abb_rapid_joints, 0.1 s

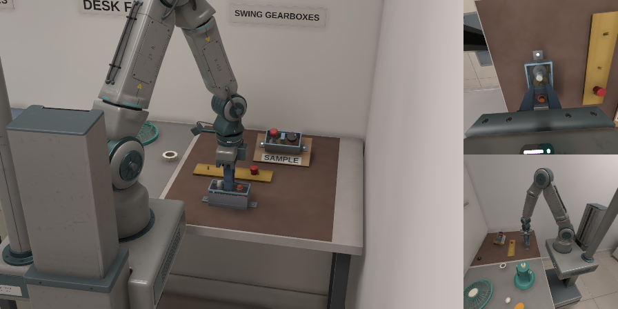R joints 25 25 -12 135 15 20 42, 345 -206 67, 1 -1 -100, 100 -5 1, 23. Torso joints 526. Base. Camera -931 -413 856, 87 14 -48, 16 -99 0
MoveAbsJ [25.2,25.2,-12.1,135.2,15.3,20.0,42.1], vmax, fine, tool0;
g_MoveTo 22.5;
Set_torso [526.0];
Set_base [0.0,0.0,0.0];

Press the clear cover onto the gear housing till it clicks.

MoveAbsJ [25.8,26.1,-11.4,135.3,15.8,18.9,41.6], vmax, fine, tool0;
g_MoveTo 0.5;
Set_base [0.1,0.0,0.0];
